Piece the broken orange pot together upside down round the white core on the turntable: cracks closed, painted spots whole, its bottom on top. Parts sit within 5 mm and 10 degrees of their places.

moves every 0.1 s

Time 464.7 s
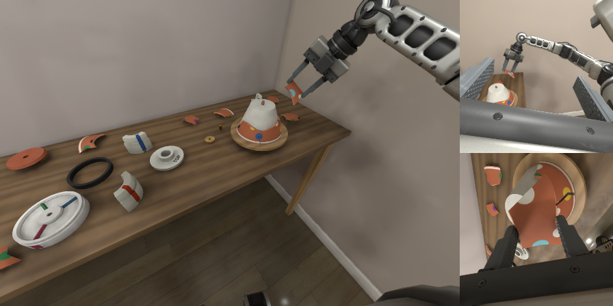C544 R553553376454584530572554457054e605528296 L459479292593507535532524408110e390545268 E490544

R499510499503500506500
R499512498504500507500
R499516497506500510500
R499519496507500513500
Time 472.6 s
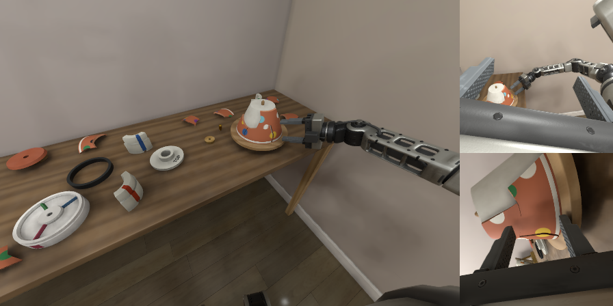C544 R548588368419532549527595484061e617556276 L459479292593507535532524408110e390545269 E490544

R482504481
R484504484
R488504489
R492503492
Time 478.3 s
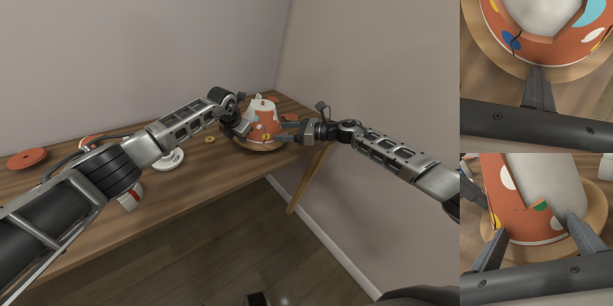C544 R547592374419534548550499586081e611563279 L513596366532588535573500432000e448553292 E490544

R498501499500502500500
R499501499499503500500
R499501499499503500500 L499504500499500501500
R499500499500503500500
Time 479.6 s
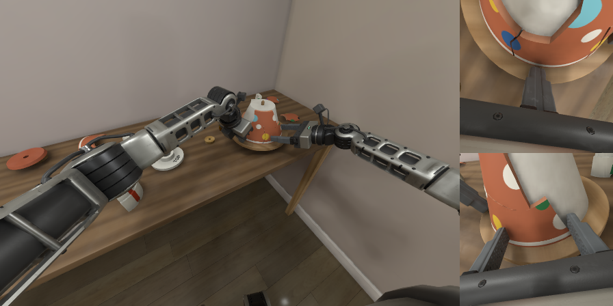C544 R546592373424535556559500581081e614562276 L513596366532588535573500432000e449553292 E490544

hold
R499501501
R499501501
hold
R500501501500500500507
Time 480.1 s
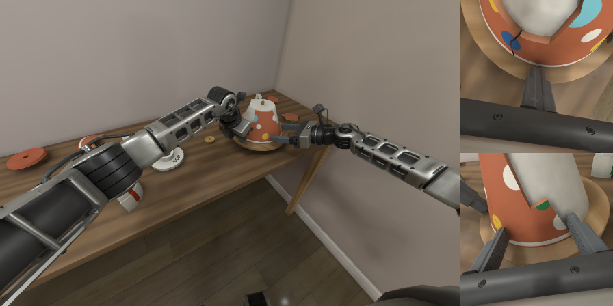C544 R546592373424535555559500581081e613562276 L513596366532588535573500432000e449553292 E490544

R500500501500499500500 L499503500
R501500500 L499502500
R503499500500499500500 L499500500
R505498498 L499496500
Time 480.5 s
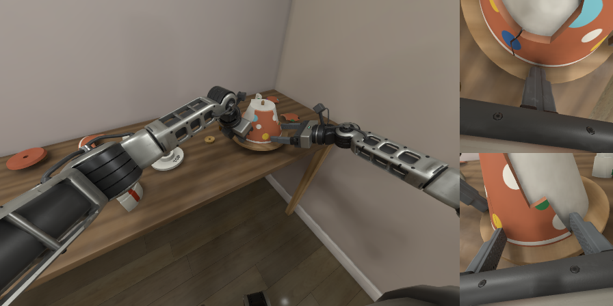C544 R546592373423535554558500582088e613562276 L513596365532588534573500432000e449553292 E490544

R508496495500499500500 L497489498
R512494492 L495482494
R518487488 L491474490
R520481486 L489470488e482495501
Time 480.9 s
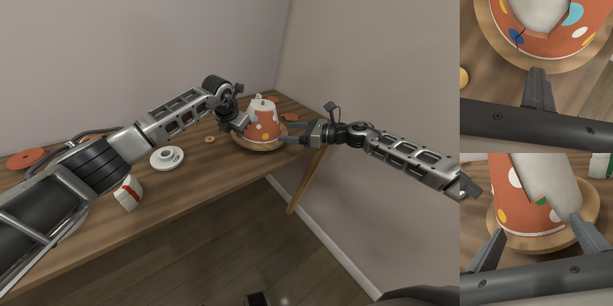C545 R553588369423535554557499582088e617559272 L510587362532588534574500432000e444551293 E490544

R513486491 L492480491e489498500
R504495497
hold
hold
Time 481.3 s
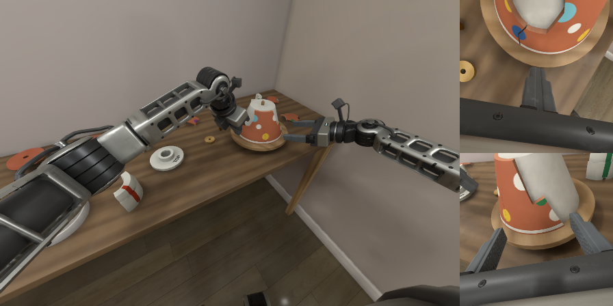C545 R555585367423535554557500582088e619555270 L509584361532588534573500432000e441551293 E490544

R502495499499498497500 L493492493500501501540
R504490498499497495500 L485483485500502503540
R506487498499497493500 L478477479500502503540
R506487497499496493500 L476476476500502502540
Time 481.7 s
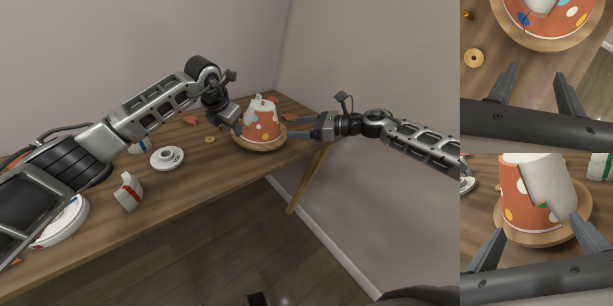C544 R557581366424541550553496584088e620552271 L502576354529589534572503430065e434550292 E490544

R506485497498496492500 L479480478500501502500
R507485497498496491500 L482484481
R508485497498495491500 L482484481499501501500
R509486497498495491500 L480482479500501501500
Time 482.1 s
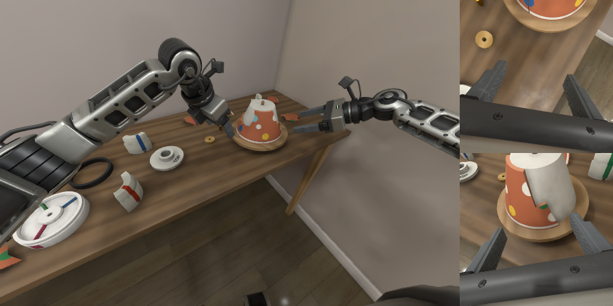C544 R560575365427552543547492588088e621547272 L493569345528590534571504430079e424548290 E490544

R509485497498495491500 L476478474500501501500
R510486496498495490500 L473475470
R510487496499495490500 L472474468
R510488497499495491500 L472474467500501500500
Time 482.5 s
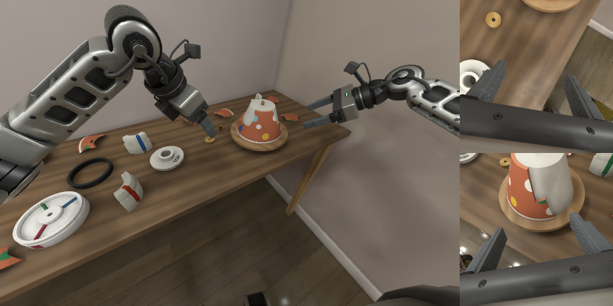C544 R564569363432564537539488591088e621544274 L482558332528590534570505429079e413545286 E490544

R510488497498494491500 L472474467e469485485
R511489497498494491500 L472474467e468480483
R511490496499494491500 L472474467500500500500e468476480
R512491496499495492500 L473474467500500499500e469479477
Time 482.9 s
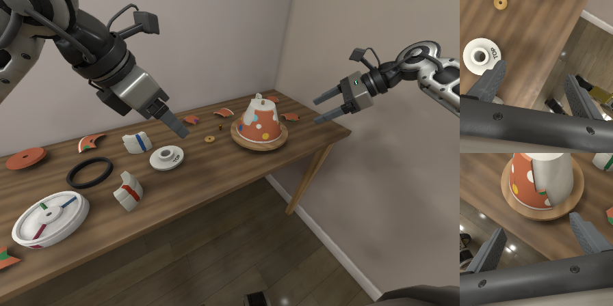C544 R569563362438573530528486595088e619542277 L470546318528589535570506429079e399537278 E490544

R513491496498495491500 L473473467e471478475
R514492497498494491500 L473473466500501498500e472478472
R514494497499494491500e497495505 L474473466e475483471
R514495496499494491500e497495506 L475473466500500498500
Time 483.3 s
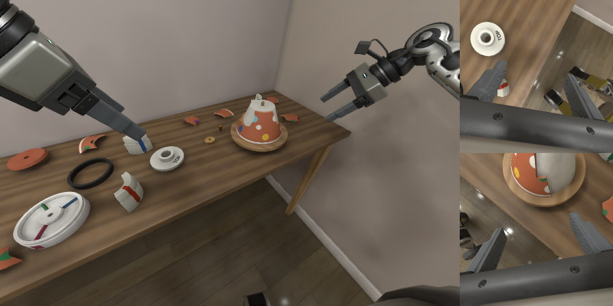C544 R575561360446581523519485597088e618540280 L458535303530589535570505428079e387529267 E490544

R516496496498494491500 L476472466500500498500e480485469
R516495497499494492500 L476471466500500498500e480481464
R516497496499494491500 L476471466500500497500
R517498496499495491500 L477471465500500497500
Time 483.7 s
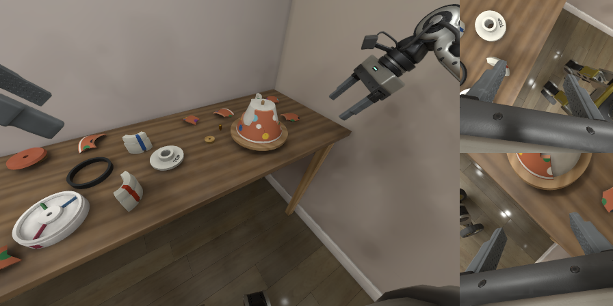C544 R582559359456588517507485599088e616538283 L448523288533587536570503429079e379523252 E490544

R516500497499495492500 L478471465501500497500
R514501497499496494500 L479471466501499497500
R512501497499496494500 L483475471500499497500
R511502498499496495500 L487481478500500497500
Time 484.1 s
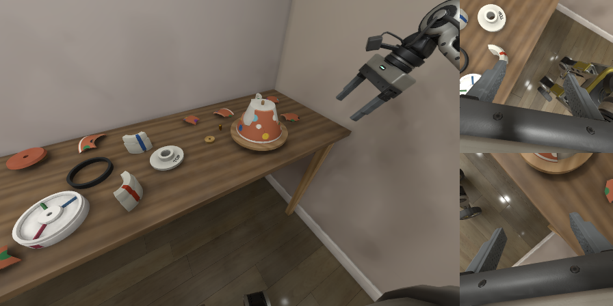C544 R588559357463592513500486599088e616536284 L440512275536585538571501430079e375520241 E490544

R507502499500498497500 L493489488
hold
R501500500
hold
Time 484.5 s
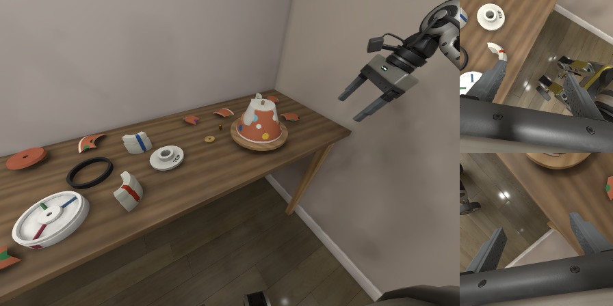C544 R589559357465593513498486599088e616536284 L438510272537585538571500429079e375520239 E490544

hold
hold
B500500502
B501500507
B503500514
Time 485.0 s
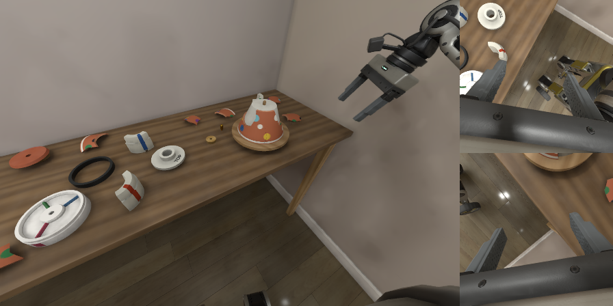C544 R589559357465593513499486599088e616536283 L438510273537585538571500429079e375520240 E490544

B505500522
R499500501 B506500530
L499500500 B507500537
R499500501 B508500543
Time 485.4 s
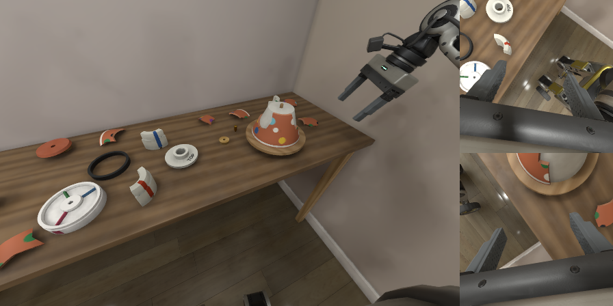C544 R589559357465593513499486599088e617536282 L438510273537585538571500429079e375520241 E490544

B509501550
R499500500 B510501556
B511501561
R499500500 L500500499 B512501566
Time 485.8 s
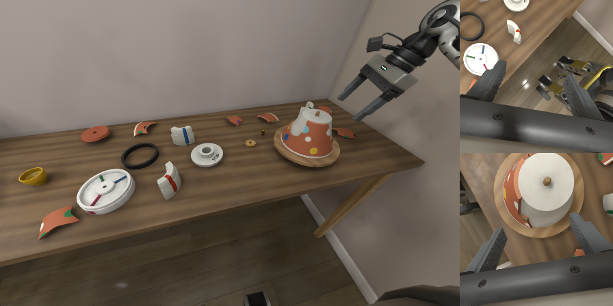C544 R589559357465593513499486599088e617536281 L438510273537585538571500429079e375520242 E490544

B513501571
B514501575
B515501578
R500500500500499500500 L499500500500499500500 B515501580
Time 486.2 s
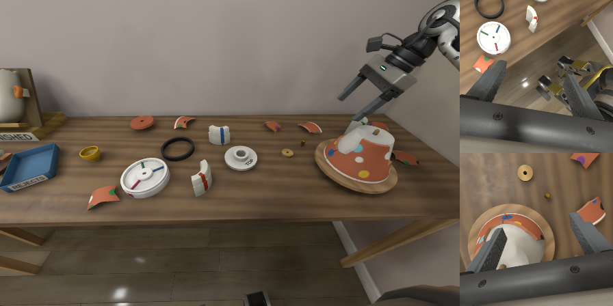C544 R589559357465593513498486599088e618536280 L438510272537585538571500429079e375520242 E490544

B515501582
R499500500500500500500 B515501583
B515501584
B515501584
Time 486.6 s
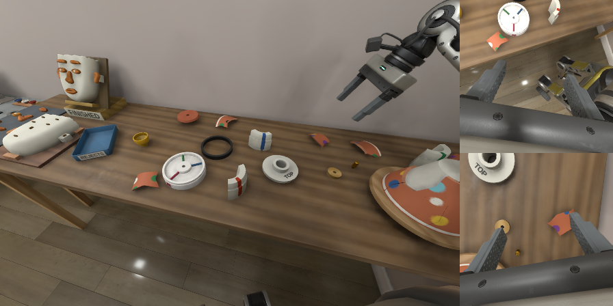C544 R589559358464593512498486599088e618536280 L438510272537585538571500430079e375520242 E490544

B516501582
R500499500 B515501580
B515501578
B514501576
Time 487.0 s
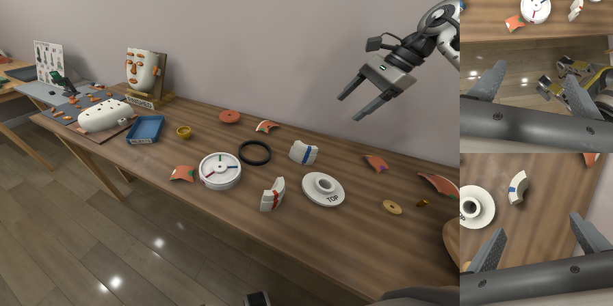C545 R589559358464593512498486599088e615536285 L438510272537585538571500430079e375520239 E490544

B513501572
B512501567
R501500499 B512501562
L501500500 B511500557
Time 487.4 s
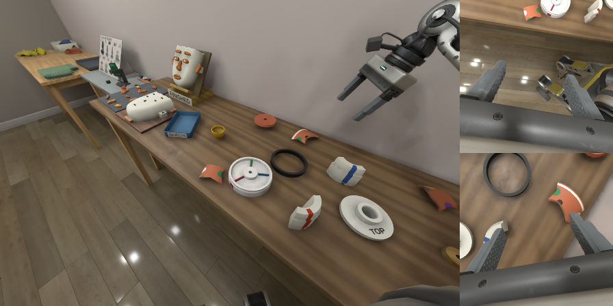C544 R589559357465593512498486599088e617536282 L438510272537585538571500430079e375520241 E490544

B509500551
B508500545
B507501538
B506500531
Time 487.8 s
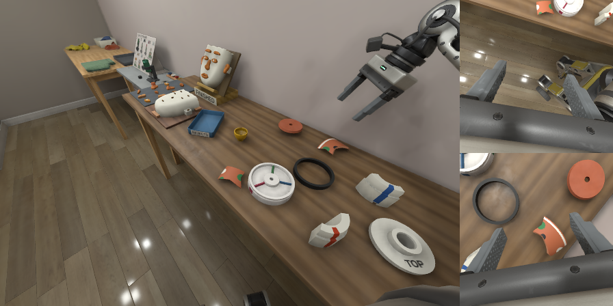C544 R589559357465593512498486599088e616536283 L438510272537585538571500430079e375519240 E490544

R501500500 L500500501500501500500 B504500523
B503500516
R502500499 L501500500 B502500509
hold
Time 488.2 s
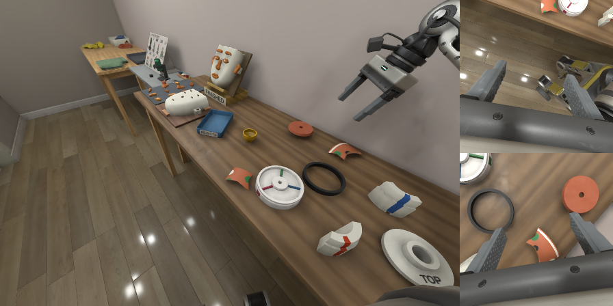C544 R589559357465593512498486599088e616536284 L438510273538585538571500429079e375520239 E490544

hold
hold
hold
hold
R510510499502498496500
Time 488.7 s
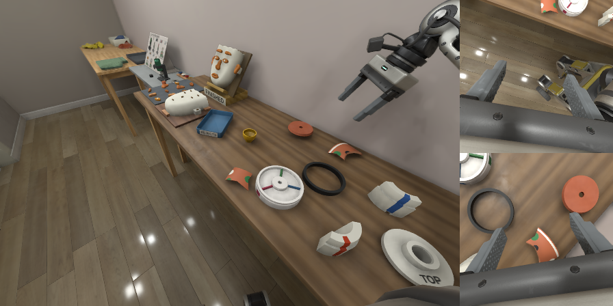C544 R589559357464593512498486599088e616536284 L438510273537585538571500429079e375520239 E490544

R521521499503496492500
R529528498504495489500
R532531499505494488500
R529528499505495489500
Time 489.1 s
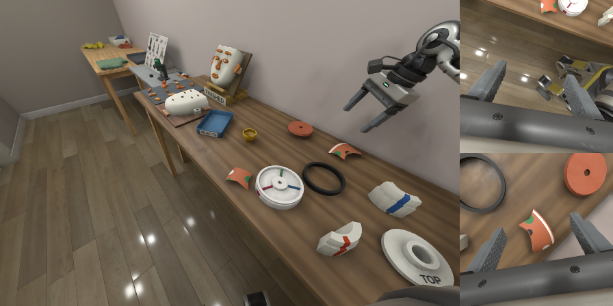C544 R599569357475596515490482598088e619537279 L438510273537585538571500429079e375520239 E490544

R523523499504496491500
R517518499503497492500
R513516499503497494500
R512514499502497495500
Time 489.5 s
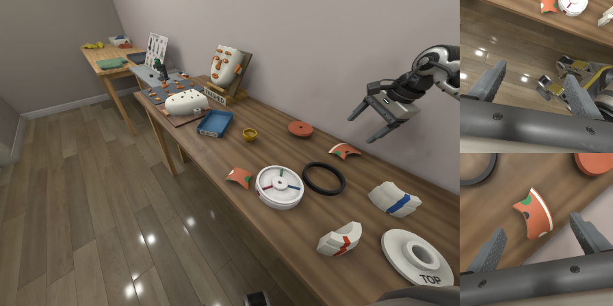C544 R608578356487597520481478596088e622538274 L438510273537585538571500429079e375520239 E490544

R510512500502498495500
R505508500
R502503500
hold
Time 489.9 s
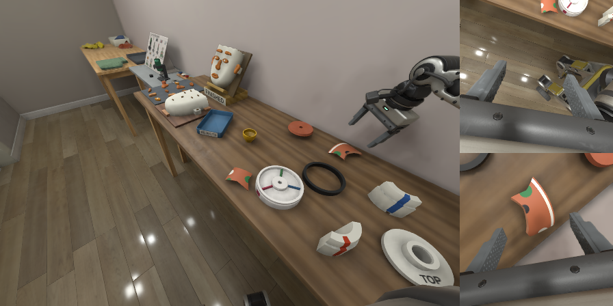C544 R611583356492597522478477595088e622538273 L438510273537585538571500429079e375520239 E490544

hold
R502512506496501500488
R504524512492501500500
R505531515489501500500
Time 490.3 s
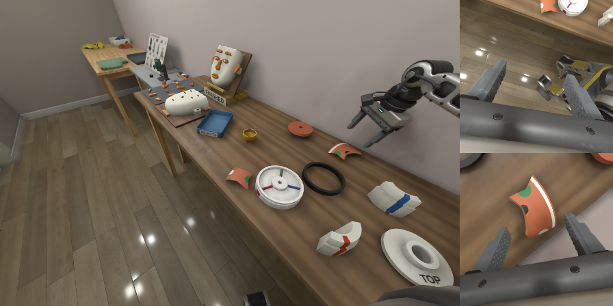C544 R612588359492598516479483596076e619541278 L438510273537585538571500429079e375520239 E490544

R505530513487502499500
R503527508488502499500
R500523504491502499500
R500519501
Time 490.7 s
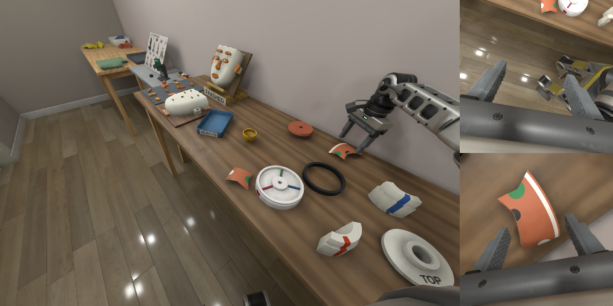C544 R614598362492600501481498598076e608545291 L438510273537585538571500429079e375520239 E490544

R500514500
R500509499
R499504500500500500500
R500502500
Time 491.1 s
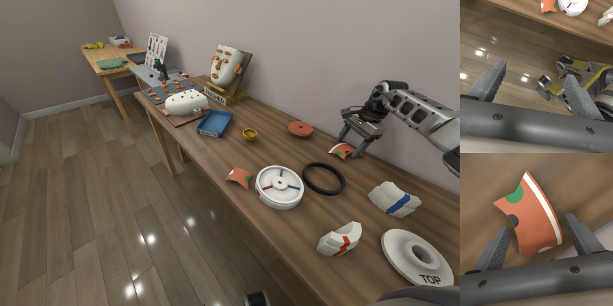C544 R613604362493600499482500598076e607546292 L438510273537585538571500429079e375520239 E490544

hold
R500500500
hold
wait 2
R500500500500500500496
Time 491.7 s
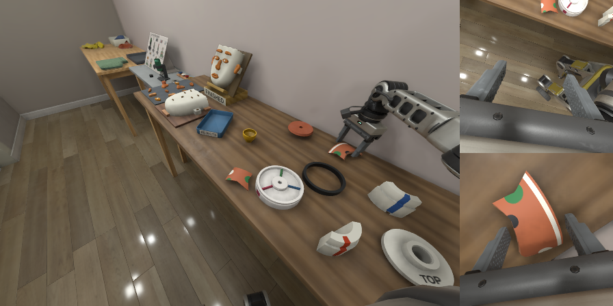C544 R613604363493600498482500598073e607546292 L438510273537585538571500429079e375520239 E490544

hold
R500500500500500500496
hold
R500500500500500500496
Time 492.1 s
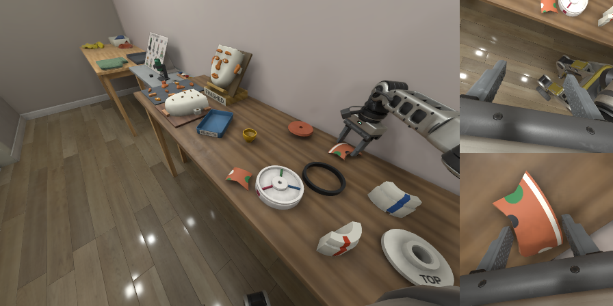C544 R613604363493600498482500598068e607546292 L438510273537585538571500429079e375520239 E490544

hold
R500500500500500500496
hold
R500500500500500500496
hold
R500498500500500500496
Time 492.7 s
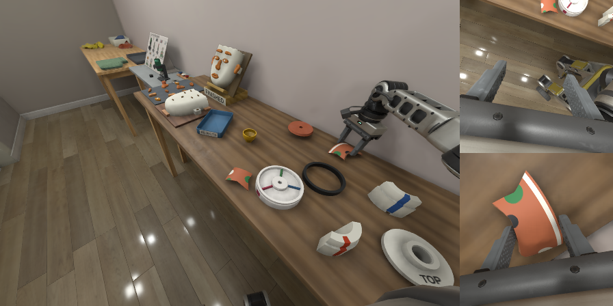C544 R613604363493600498482500598061e607546292 L438510273537585538571500429079e375520239 E490544

R500494500
R500486500
R500476500
R500470500
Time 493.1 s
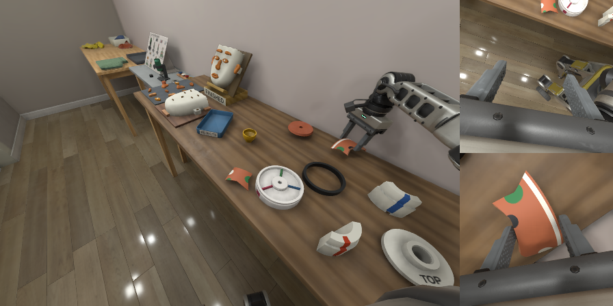C544 R613597363493600499482500598061e608544292 L438510273537585538571500429079e375520239 E490544

R500470500
R500478500
R500489500
hold
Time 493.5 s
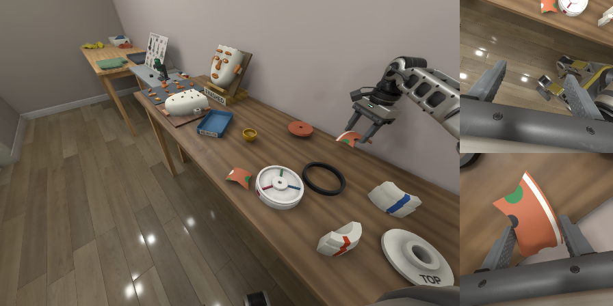C544 R613589362493600498481500598061e608541292 L438510273537585538571500429079e375520239 E490544

hold
hold
R491487499499504501500
R479475498498508503500
R466470496497510506500
